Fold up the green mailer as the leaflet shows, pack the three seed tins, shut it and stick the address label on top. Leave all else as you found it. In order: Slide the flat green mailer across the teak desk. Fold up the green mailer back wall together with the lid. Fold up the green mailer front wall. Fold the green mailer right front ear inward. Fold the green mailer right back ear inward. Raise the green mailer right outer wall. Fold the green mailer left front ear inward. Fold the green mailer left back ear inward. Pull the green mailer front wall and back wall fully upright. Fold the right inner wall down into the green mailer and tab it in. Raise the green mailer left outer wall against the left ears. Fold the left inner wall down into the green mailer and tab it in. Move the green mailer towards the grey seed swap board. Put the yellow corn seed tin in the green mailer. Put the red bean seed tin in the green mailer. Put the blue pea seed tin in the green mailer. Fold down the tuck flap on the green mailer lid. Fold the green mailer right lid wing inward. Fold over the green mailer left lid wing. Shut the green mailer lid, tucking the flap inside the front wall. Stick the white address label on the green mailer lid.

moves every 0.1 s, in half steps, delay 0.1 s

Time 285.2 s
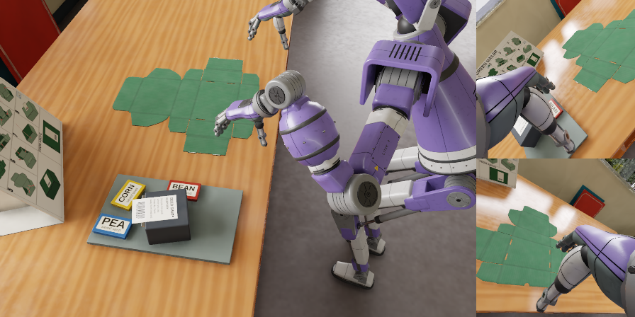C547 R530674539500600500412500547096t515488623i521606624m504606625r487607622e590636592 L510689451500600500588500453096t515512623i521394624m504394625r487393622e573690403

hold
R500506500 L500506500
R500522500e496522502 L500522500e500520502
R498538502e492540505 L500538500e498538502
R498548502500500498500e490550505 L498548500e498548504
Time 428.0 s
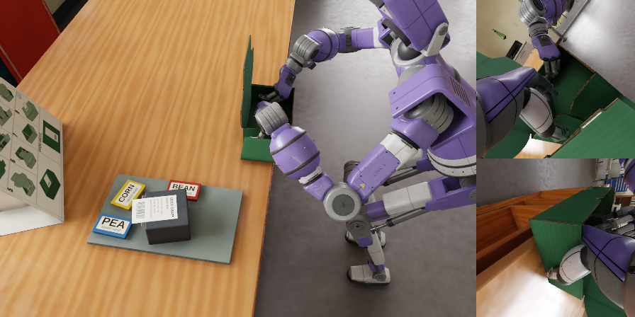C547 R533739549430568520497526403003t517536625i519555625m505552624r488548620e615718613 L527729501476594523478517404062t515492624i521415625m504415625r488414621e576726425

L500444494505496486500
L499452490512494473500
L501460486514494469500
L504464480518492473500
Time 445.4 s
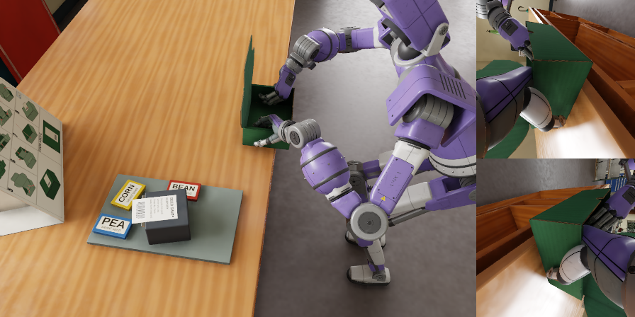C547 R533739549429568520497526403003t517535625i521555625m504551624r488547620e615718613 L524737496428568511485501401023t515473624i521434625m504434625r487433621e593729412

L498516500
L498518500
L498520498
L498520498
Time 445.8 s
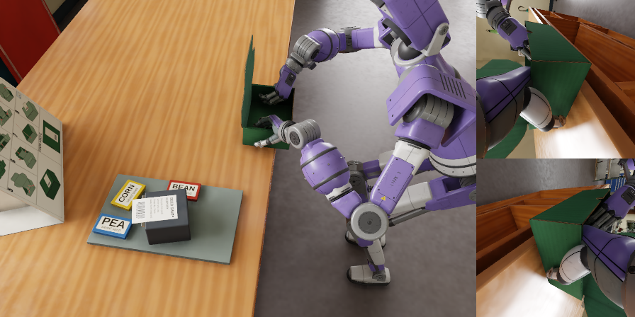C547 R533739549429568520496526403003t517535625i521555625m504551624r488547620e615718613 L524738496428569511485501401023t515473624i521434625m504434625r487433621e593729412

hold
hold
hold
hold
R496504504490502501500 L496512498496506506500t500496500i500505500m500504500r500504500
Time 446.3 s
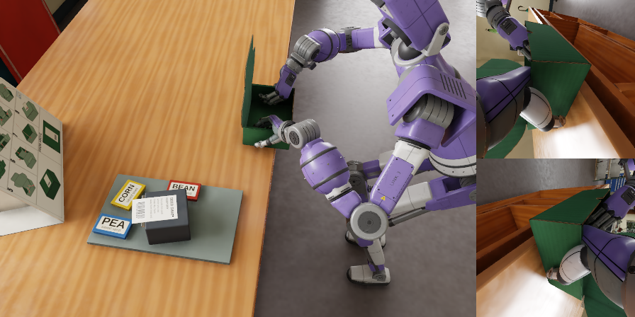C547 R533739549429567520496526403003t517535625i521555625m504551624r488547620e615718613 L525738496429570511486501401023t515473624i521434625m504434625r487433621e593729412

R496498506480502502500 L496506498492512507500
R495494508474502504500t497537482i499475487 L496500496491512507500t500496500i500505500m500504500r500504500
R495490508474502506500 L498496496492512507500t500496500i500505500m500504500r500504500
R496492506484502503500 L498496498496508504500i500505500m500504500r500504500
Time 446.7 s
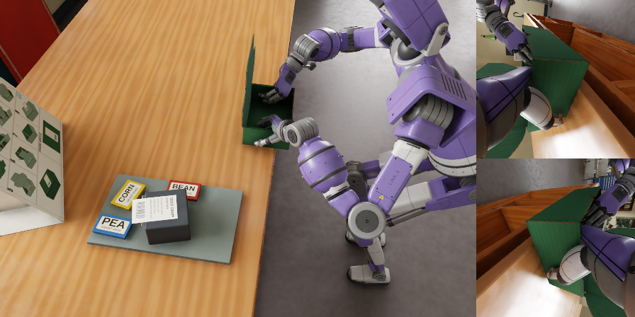C547 R533738549429569514494514401003t516535625i521554625m504552624r488549621e618718614 L524738496429570511480496402015t515469624i521438625m504438625r487437621e591728412

Ri500478489m501492496 L498500498498504502500t500496500i500506500m500504500r500504500
Lt499496500i500501499m500504500r500504500
Lt499496500m500505500r500504500
Lt500499500i499505499m500500499r500506500
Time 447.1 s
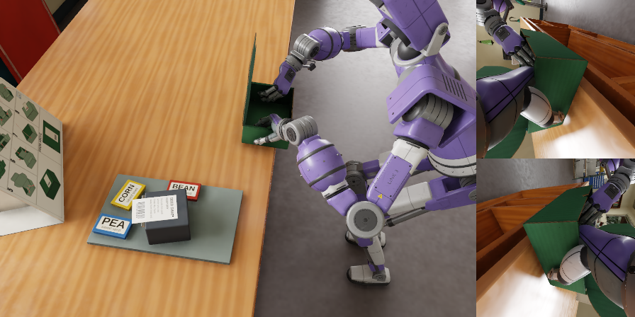C547 R532737550428568511492508401003t515535625i520553625m504553625r488550621e620718615 L524737496428569512477493403008t515465624i521441626m504442625r487442621e590726411

Lt501487495i499513497m500503498
Rt500537482r502491495 Lt503473488i499520493m501508496r501504499
Lt505465481i498524489m501511495r501506498
R500496502 L500500496i498523489r501506497
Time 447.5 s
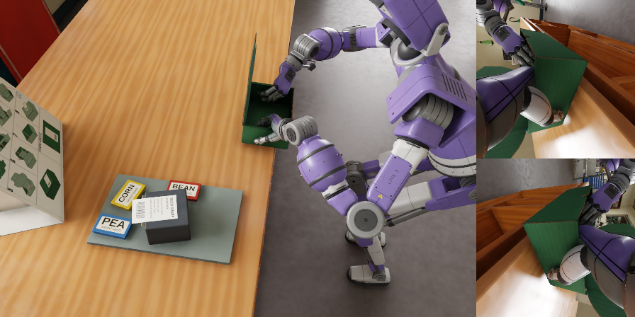C547 R532737550428568511493508401003t515535625i520553625m504553625r489551621e621718615 L524737496428568512477493403003t516462624i523443626m505444625r487446622e590726411

R500490502t501537482r500494497 L500494498t504466482i496524489
R500482502 L498484498
R500468502 L498470498
R500458502r501492496 L500462498
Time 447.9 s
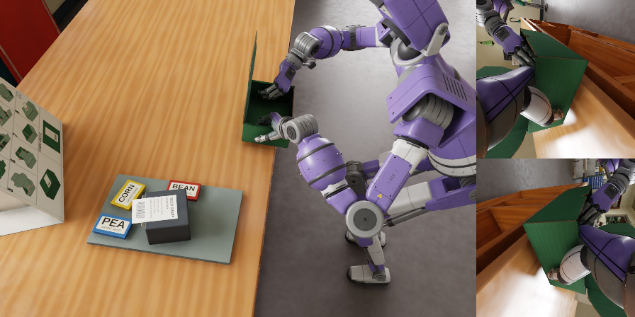C547 R532735550428568511493508401003t515535625i520554625m504553625r488551621e620717616 L524734496428568513476493403003t516462624i523443626m505445624r487447621e589726411

R500470502 L500472498
R500490500
R500496500 L498498496
hold
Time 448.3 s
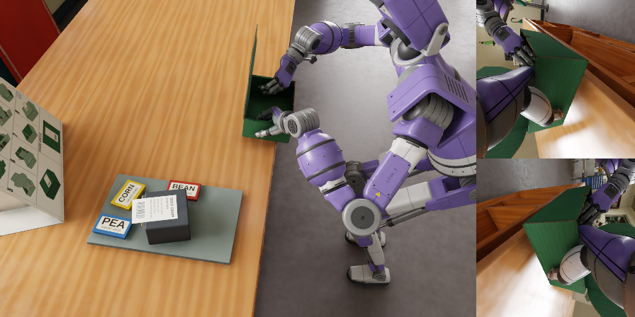C547 R532730550428568511493508401003t515535625i520554625m504553625r488551621e618715616 L524729496428568513476493403003t516462624i523443626m505445624r487447621e586724411

R500496502
R500488502e502488502 L500490498e500486496
R500472502t502537482i500479489e504470504 L500474498e499464490
R500458502498498500500e504456502 L498460498e499446488
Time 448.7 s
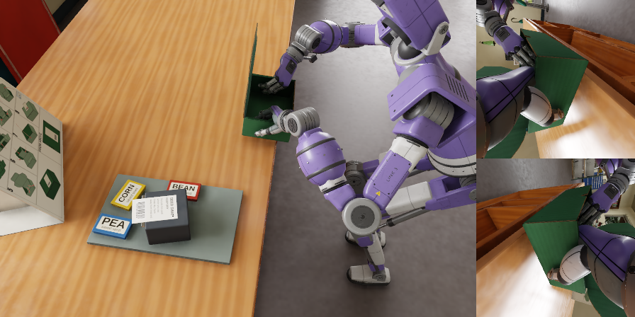C547 R532727550428568511493508401003t515535625i520554625m504553625r488551621e618712616 L524726496428568513476493403003t516462624i523443626m505445624r487447621e586720411

R500448502e502452502 L498450498500500500500e497438488
R500446500498500500500e500450502 L498446498e495438490
R500452500e502454502 L500454496500500500500e499446492
R500458502e504456500 L500462498e502450494
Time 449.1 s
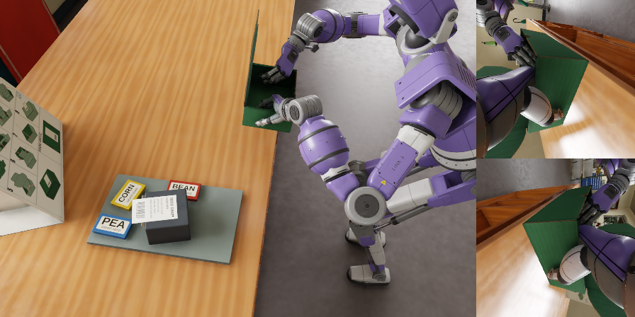C547 R532717550427568511493508401003t515535625i520554625m504553625r488551620e618704616 L524716496428568513476493403003t516462624i523443626m505445624r487447621e585710409

R500460502e504458500 L498464498e502452496
R500460500t503537482m501491495r501493496e504458500 L498462498e502452496
R500464500e506458500 L500464498e504450494
R500478500e508466499 L500480498500500498500e506460494
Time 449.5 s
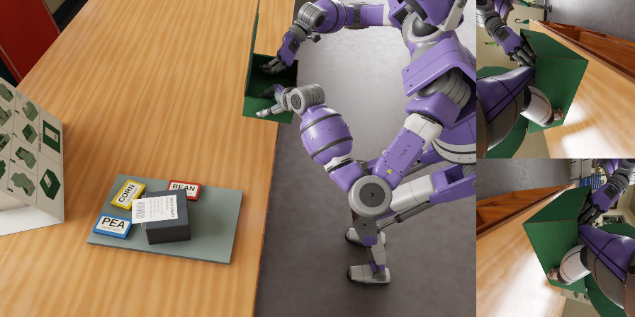C547 R532708550427568511493508401003t516535625i520554625m505553625r488551620e618695616 L524707496428568513476493403003t516462624i523443626m505445624r487447621e585699408

R500492502 Le504478496
R500500502498500498500 L500502498
hold
hold
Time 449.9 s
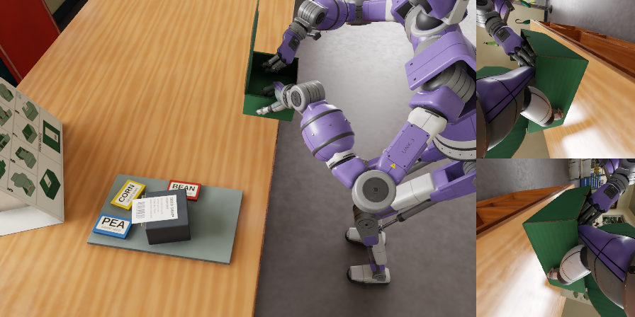C547 R532706550428568510493508401003t516535625i520554625m505553625r488551620e619691616 L524706496428568513476494403003t516462624i523443626m505445624r487447621e586694408

Rt504537482r501494497
B500501499
L498500498 B500504498
R500498500 B501508495
Lt503466482i497524488m500509496r501506497 B501512493
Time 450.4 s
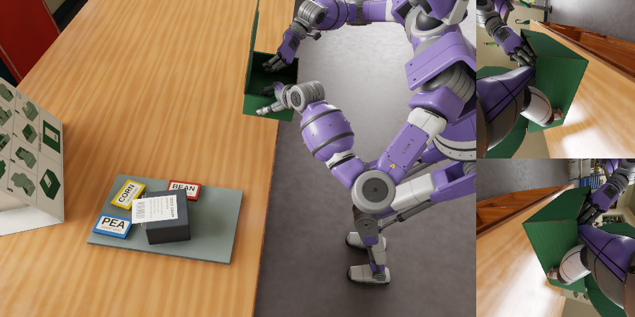C547 R532706550428568511492507401003t516535625i520554625m505553625r489552620e619691615 L524706496428568513476493403003t516462624i523443626m505445624r487447621e585694407

B501515490
B502519488
B502523486
B502526484
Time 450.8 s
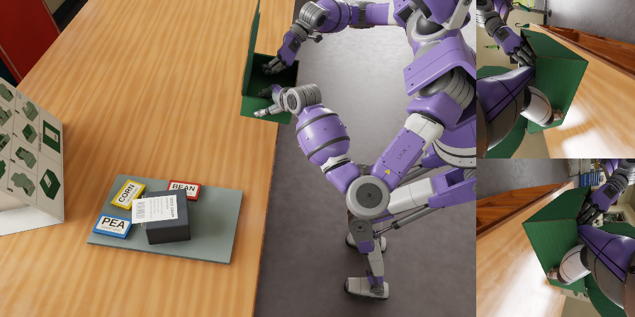C547 R532706546428568513489507401003t516535625i520554625m505553625r489551620e622691608 L522706493429569516472493404003t515462624i520443626m504445625r487447621e579694401

Rt504537482m499490494r500495497 B502528482
B503530480
B503532480
Rm502491495 B503535478
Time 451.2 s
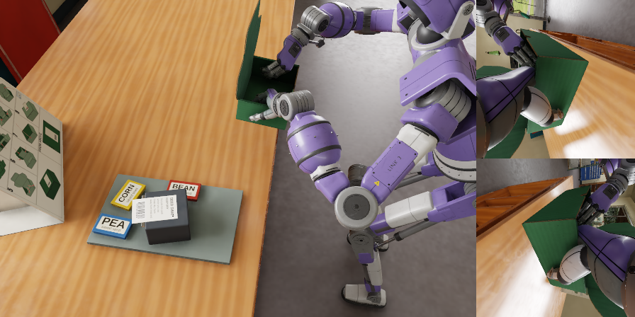C547 R532706541429568518483507402003t516536625i520554625m503553624r488552620e625691597 L518706488430568520466493406003t515462624i520443626m504445625r487447621e570694393

B504536478
B504537477
B504537476
B504538475
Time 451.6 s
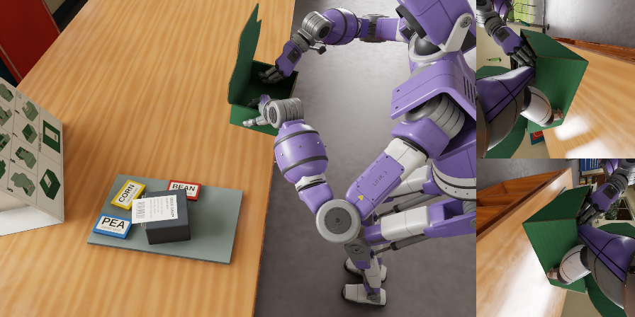C547 R530706534430568522477508403003t516536625i520554625m505553624r488552620e626690587 L514706482431568525460493408003t515462624i520443626m504445625r487447621e562694386

B503538476
B503537477
Rt505536482m500490494 L500498500 B503536477
B504535478
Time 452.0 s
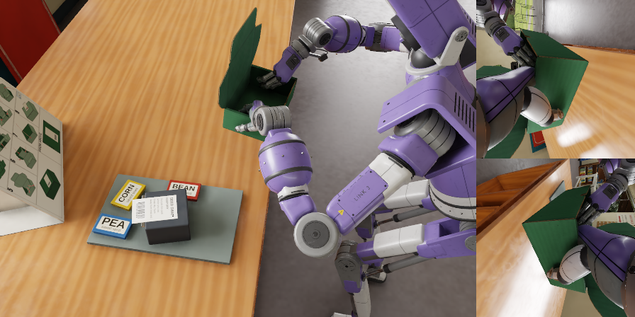C547 R529706527432568528469508405003t516536625i520554625m505553624r488552620e629690569 L508706476434568530453493412003t515462624i520443626m504445625r487447621e546694376

B504534479
B503531480
B502529481
B502526483
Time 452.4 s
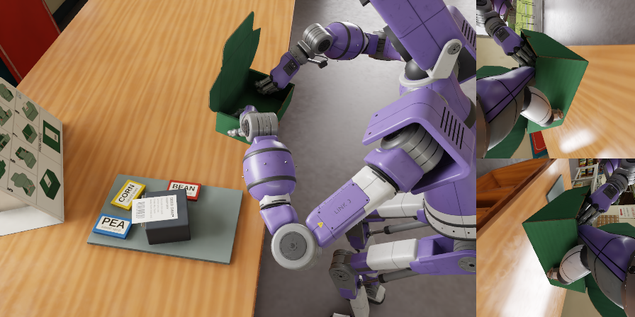C547 R527706522434568531464508407003t516536625i520554625m506553624r488552620e629690560 L503706472435569534448493415003t515462624i520443626m504445625r487447621e537694371

B502524485
B502520488
B502517489
B501513492
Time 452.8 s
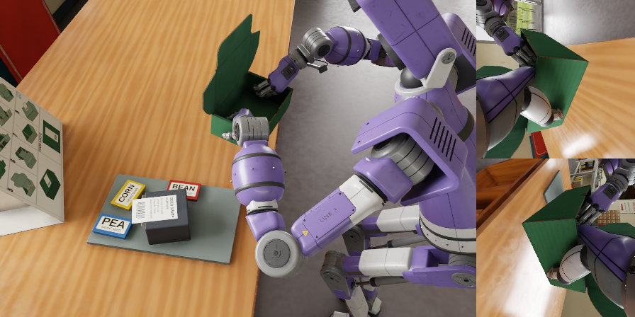C547 R525706517436568534459508409003t516536625i520554625m506553624r489552620e629690550 L499706469437568537444493417003t515462624i520443626m504445625r487447621e527694365

B500509494
Rt506536482r500496498 B500505497
hold
hold
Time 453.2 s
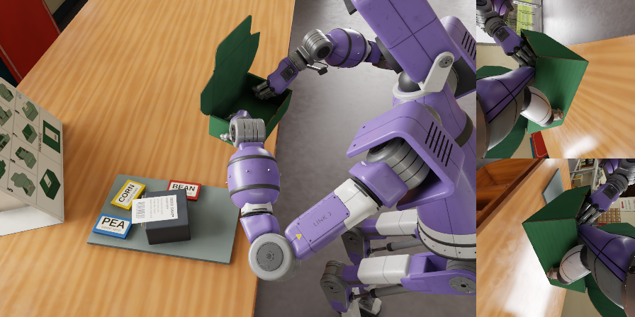C547 R525706516436568535458508409003t517536625i520554625m506553624r488552620e629690547 L499706469438568538443493418003t515462624i520443626m504445625r487447621e525694364

hold
hold
R467516513500500500500 L467516519500500500500
R432534529 L437534537
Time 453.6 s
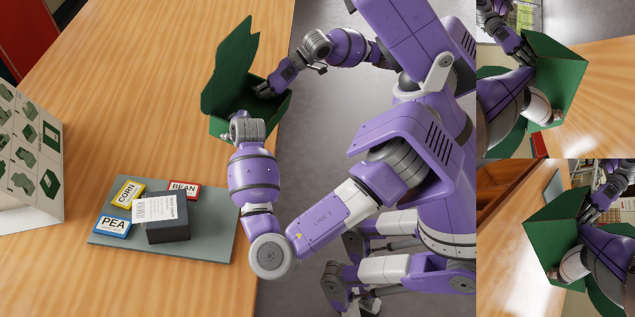C547 R523707518436568536458508409003t517536625i520554625m506553624r488552620e627691547 L496707470437568537443493418003t515462624i520444626m504445625r487447621e525694366

R422546532 L427546542t503466482i500523489m500508497
R430550528 L437550539
R449566518498498502500 L454566528
R471578512 L471580516
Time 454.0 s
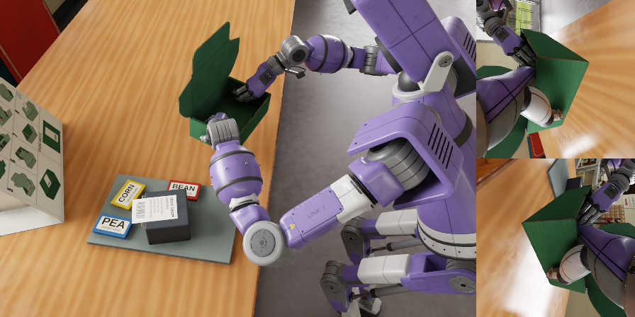C547 R509717525436568535458508409003t517536625i520554625m506553624r488552619e619694544 L483717477437569537443493418003t515463624i520444626m503446625r487447621e523697374

R488582505 L489584507
R498574502 L498576500
R502550500 L500550498
R504530500 L500530498
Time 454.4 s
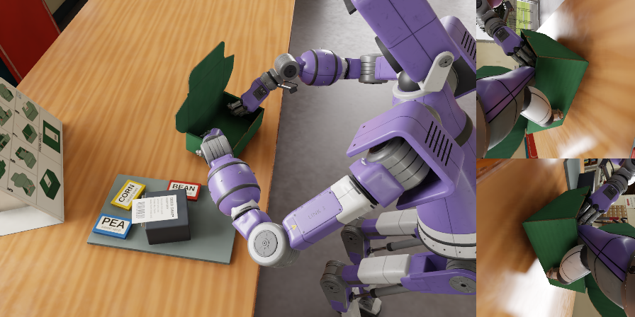C547 R507734526436568535459508409003t517536625i520554625m506553624r488552619e618700540 L480734478438569538443493418003t515463624i520444626m503445625r487447621e526702376

R502518502 L498518498
R502516502 L498518498
Ri500477488m499489494 L500514496
L500512496
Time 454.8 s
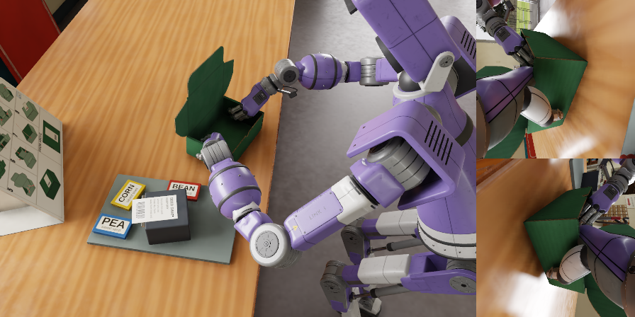C547 R507737526436568535459507409003t517536625i520554625m505553624r488552620e618701539 L480736479438568538443494418003t515463624i520444626m503445625r487447621e527703377

hold
Ri500478489m501491496
R500500500500500500500 L500500500500500500500
hold
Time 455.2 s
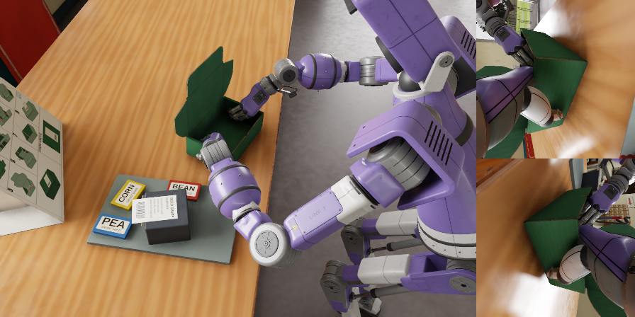C547 R507737526438570535459508409003t517536625i520554625m504553624r488552620e617701539 L480736479438570537443493418003t515463624i520444626m503445625r487447621e527703377

Ri499477488m501490495
hold
hold
R500500500500500500500 L500500500500500500500
hold
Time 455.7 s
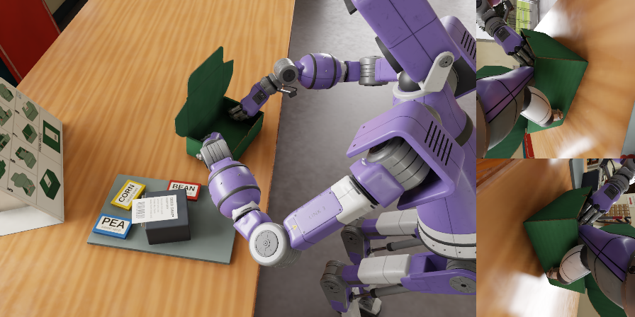C547 R507737526437570535459508409003t517536625i521554625m504553624r488552620e618701539 L480736479438570537443493418003t515463624i520444626m503445625r487447621e527703377

hold
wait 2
R500502500t503521492i499487494m500494497r501498499 L500502500t501480492i500513495m501504498r501503499
R500504502500500504500t500502500i500499500m500499500r500499500 L500506498502500502500t500498500i500501500m500501500r500501500
R500504502t500499500i500501500m500501500r500501500 L500510496502500504500t500501500i500499500m500499500r500499500
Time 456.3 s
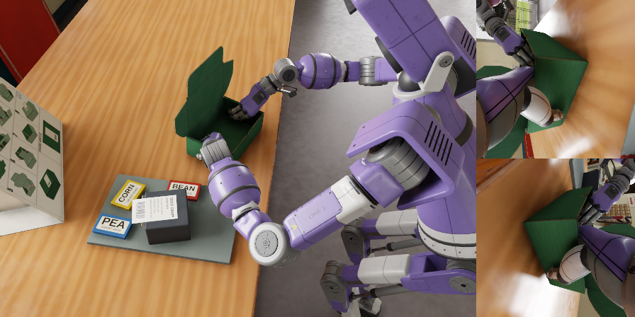C547 R507737526437569535459508409005t517535625i520555625m503554625r488552620e618701539 L480737479438569537443494418004t515464624i520443626m504445625r487446622e527703377

R500504502500500504500t500499500i501501500m500502500r500502500 Lt500501500i500499500m500499500r500498500
Rt500499499i500501499m500502499r500502500 Lt500501499i500498499m500498499r500498499
Rt500498500i500502500m500502500r500503500 Lt500502499i499498499m500498499r500498500
R502504502500498502500t499493499i500508499m500507500r499509501 Lt500507500i500492499m500491500r500491500
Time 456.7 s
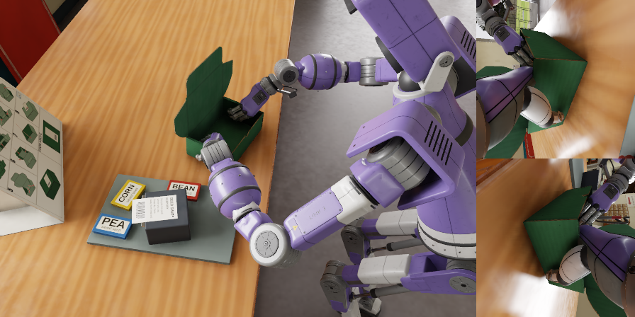C547 R507737526437569535458507409009t517533625i520558625m504556624r488555620e618701539 L480737478438569537444493418009t515466624i520441625m503442625r487444621e527703377

Rt499490500i500512500m500512501r500513501 Lt500511501i500489500m500488501r501491500
Rt499493500m500511501r500511501 Lt500508500i501492500r500490500
Rr500507501 Lt500504500r500493500
Rt499499500 Lm501499500
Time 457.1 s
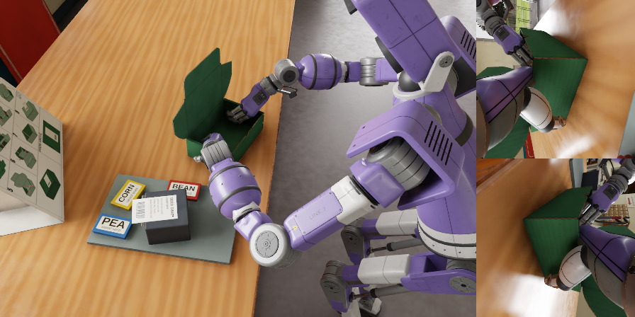C547 R507737526436569535458507409030t516524625i520569625m504569626r488568621e618701539 L480737478438569537444493417029t515475624i520431625m503430626r487432621e527703377

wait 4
L500504498
R500500500 L500502498
R500496500 L500500498
R500490500498500500500 L500494500500500500500
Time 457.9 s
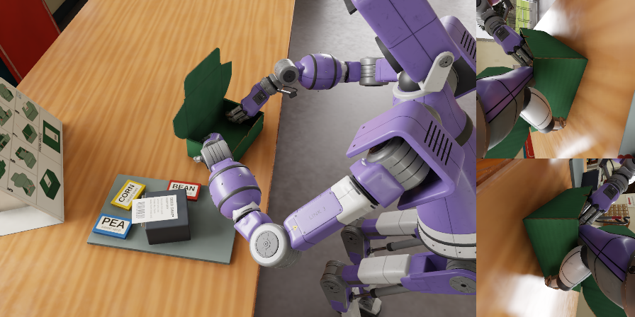C547 R507737526436569535459507409031t515524625i520570625m504569626r488569622e618701539 L480737478438569537444493418030t515476624i521431625m504430626r487430621e527703377

R502482500496502498500 L502484500500498496500
R502470498491504493500 L504468500499496488500
R504452498483510483500 L504450498496490478500
R512440497478512478500 L507440491494488470500
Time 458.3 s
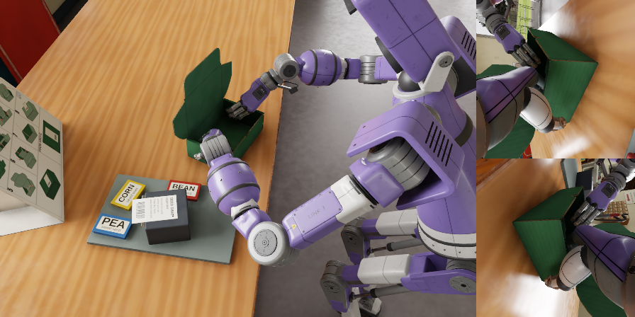C547 R508731526443575532455504411031t515524625i520570625m504569626r488569622e616699540 L481731478443575533447496415030t515476624i521431625m504430626r487430621e525701378

R526436494478510474500 L519436482489490467500
R540436493480506470500 L528436470485494467500
R552438492481502467500 L533436461483498467500
R548448492486500473500 L529448464486500473500
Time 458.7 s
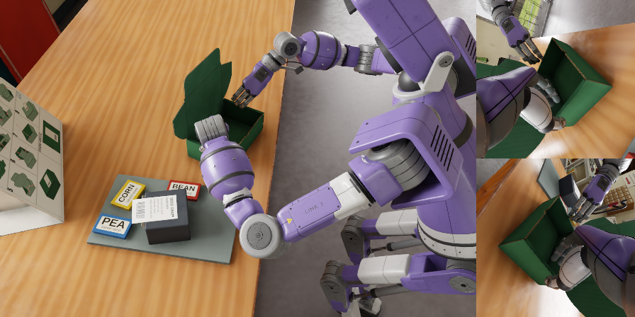C547 R516717524462590522451500413031t515524625i520570625m504569626r488569622e614691545 L487717471462590522451500413030t515476624i521431625m504430626r487430621e520693377

R526474498 L517476481
R506496500498500496500 L506496496498500496500
hold
hold
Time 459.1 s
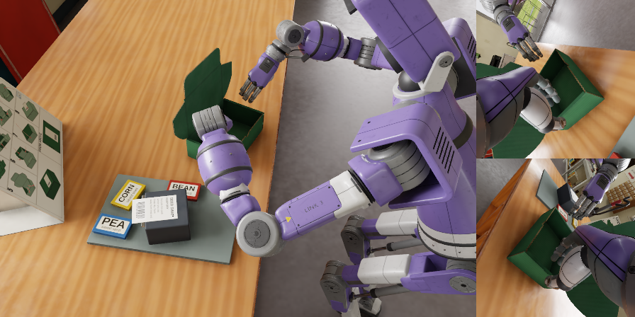C547 R520714523467593519451500413031t515524625i520570625m504569626r488569622e614689546 L489714469467593519451500413030t515476624i521431625m504430626r487430621e519691377

hold
hold
R500500500
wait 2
Re498508496
Re493528483
R500500498e486542469
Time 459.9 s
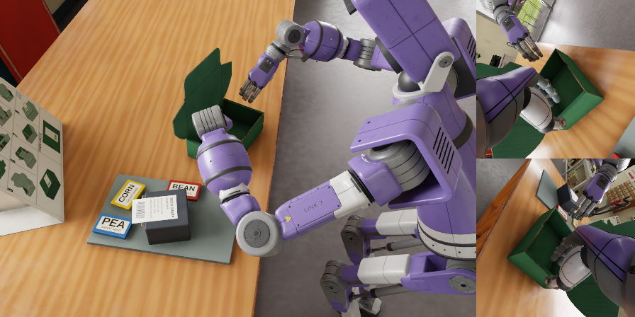C547 R520714523467593519451500413031t515524625i520570625m504569626r488569622e614690546 L489714469467593519451500413030t515476624i521431625m504430626r487430621e519692377

Re483546463
Re479546460
Re476546456
Re479534462
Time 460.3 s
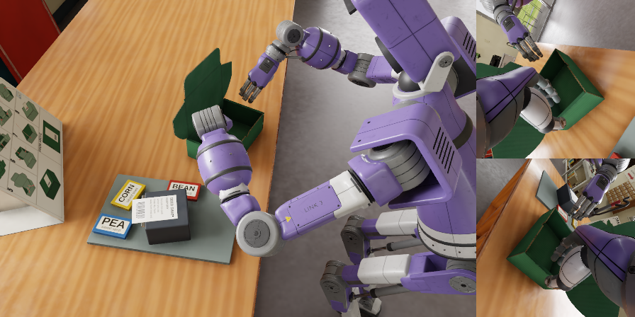C547 R520714523467593518451500413031t515524625i520570625m504569626r488570622e611700538 L489714469467593519451500413030t515476624i521431625m504430626r487430621e519691377

R500500500
hold
hold
hold
R499494510488510497500t500496500i501504500m500505500r500505500 L495496490500488496500t500506500i500494500m500495499r500494500
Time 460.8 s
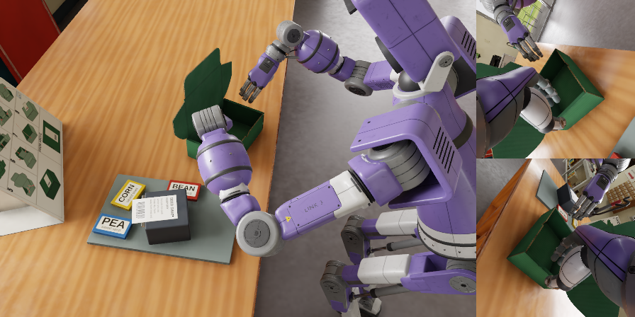C547 R520714523467593519451500413031t515524625i520570625m504569626r488570622e608704533 L489714469467593519451500413030t515476624i521431625m504430626r487430621e519691377

R498486522478522496500t500492500i501508500m500508500r500508500 L493490483501474492500t500511500i500489500m500489499r500489500
R496484526474526496500r500507500 L492488479503468492500t500516500i500485500m500484500r500486500
R496484524474526496500 L492490479504470494500t500517500i500484500m500483500r500484500
R496484522474526496500 L492490479504470494500t500513500i500488500m500488500r500488500
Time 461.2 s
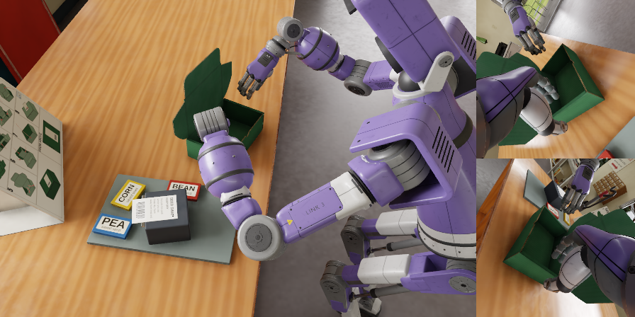C547 R520712526471595510440490421044t515518625i521576625m504576626r488577622e608704533 L488712465469594514466503406051t515486624i521420625m504420625r487420621e520691373

R494484525476528496500 L492490477503470492500
R496486524476526496500 L492490479501470492500
R496486526474526496500 L490488479502470494500
R496486526474528496500 L488490479504470494500
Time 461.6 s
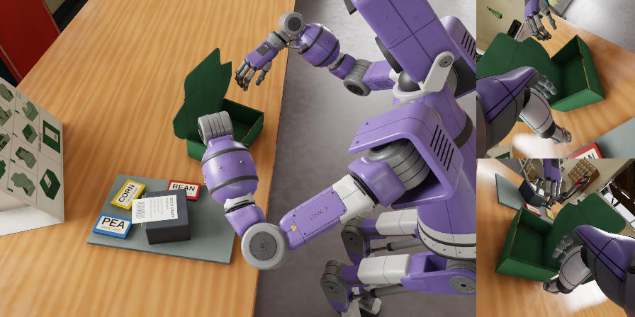C547 R519708531475597496425478438046t515516625i521578625m504577626r488578622e608704533 L486710460471595509488506401076t514499624i521408625m504408625r487408621e521691369

R496486524476528496500 L488492479503470492500
R496486524476526496500 L482492479501470492500
R498486526474526496500 L480492479501470492500
R498486526474526496500e498504494 L476492482503468492500
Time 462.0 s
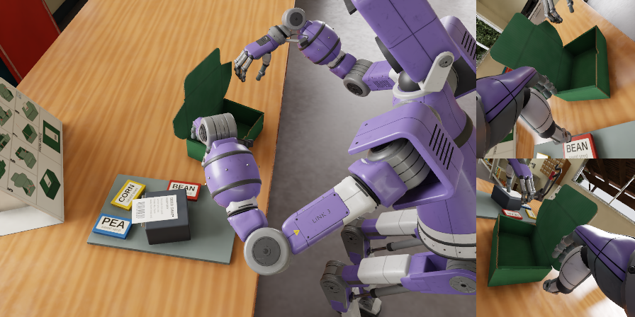C547 R518705536475595482414470460046t515516625i521578625m504577626r488578622e608704533 L483708456475597505512508401076t514499624i521408625m504408625r487408621e522690366

R498486524476526496500 L473492482504470494500
R496486524476526496500 L467494483502470494500
R496486524474528496500 L461496483502470494500
R498488524474528496500 L455496486504470494500
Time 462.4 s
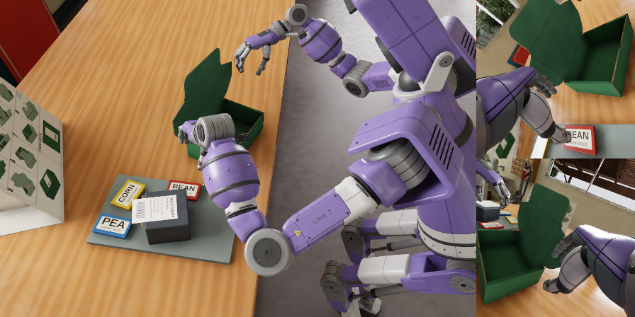C547 R518702541473591468407467484046t515516625i521578625m504577626r488578622e607704533 L477707451480598502535509407076t514499624i521408625m504408625r487408621e522690365

R498488524476526496500 L451498488503470492500
R498488524474526496500 L443498486501468492500
R498488524474526496500 L439498489502470494500
R498488524476526496500 L439500489502470494500
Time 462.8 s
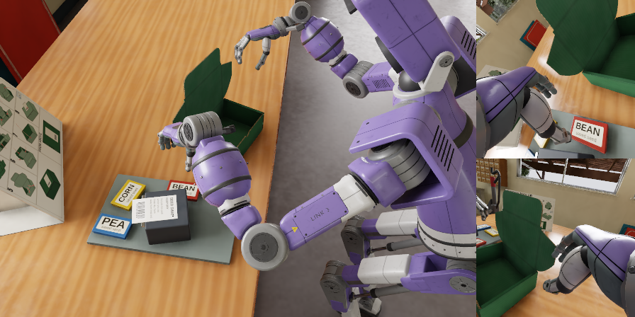C547 R517698546468584456405469510046t515516625i521578625m504577626r488578622e607705532 L466706448486599499557508418076t514499624i521408625m504408625r487408621e520689369

R498486524476526496500 L435500489502470494500
R498486524474526496500 L433500489504470494500
R498488524474526496500 L433502489504470494500
R500488522473528494500 L433502489502470494500
